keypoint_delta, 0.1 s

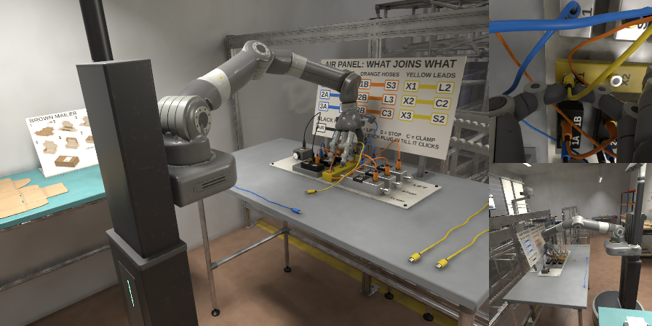R 391 454 1320, 6 99 -12, -79 -3 -61, 5, tips 0 -17 159, 30 105 172, 0 11 162, -30 99 174. Base. Camera 521, -3 32 95, 100 8 0

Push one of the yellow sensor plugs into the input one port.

R499498501507501505494500494t500495499i500513490m500509498r500522486 B500500500
